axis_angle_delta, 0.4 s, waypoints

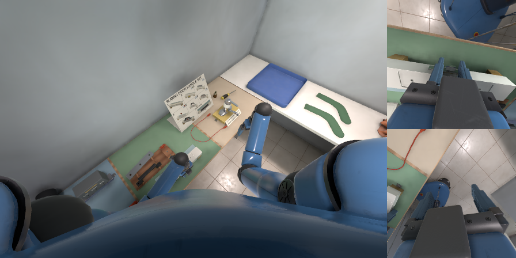R 468 -387 968, 0 0 -100, 0 -100 0, 94. L 293 19 817, -8 -7 -99, -64 77 0, 37. Base. Camera 98 -7 1684, 51 -5 -86, -10 -100 0

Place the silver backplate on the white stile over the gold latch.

right position: 0.0 0.0 0.0
left position: -0.2 -0.1 0.4; rotation: -0.01 -0.05 1.00 0.2
base: 0.0 0.0 0.0
